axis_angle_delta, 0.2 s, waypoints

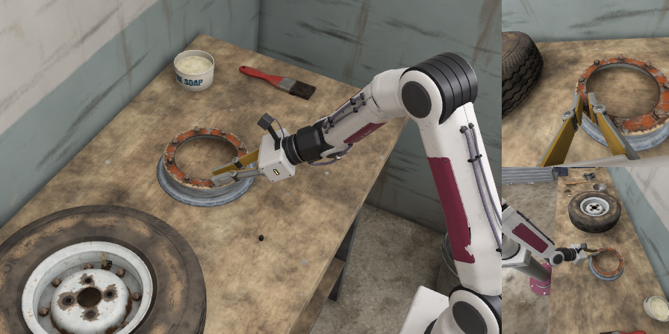R 630 -115 69, 77 30 -56, 37 -93 1, 12. Camera 135 782 1167, 29 -63 -72, -88 -46 4

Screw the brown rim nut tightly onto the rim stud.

position: 0.0 0.1 0.0; rotation: 0.02 0.01 -1.00 7.0; gripper: 0.9
